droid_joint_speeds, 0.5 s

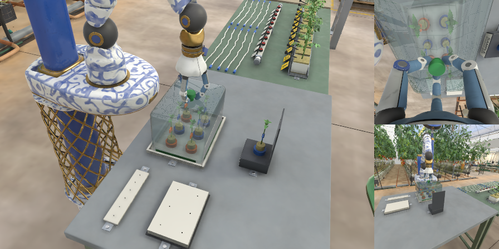R joints -22 11 -28 126 7 45 20, 405 -24 170, 0 0 -100, 86 -52 0, 25, tips 0 -21 146, 18 10 146, -17 10 146. Torso joints 589. Base. Camera 726 -745 719, -32 69 -65, 90 43 3

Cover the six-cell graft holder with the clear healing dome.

[0.00, 0.00, 0.00, 0.00, 0.00, 0.00, 0.00, 0.68, 0.000, -0.022, 0.001, 0.019, 0.012, 0.001, -0.021, 0.012, 0.001, 0.000, 0.000, 0.000, 0.000]
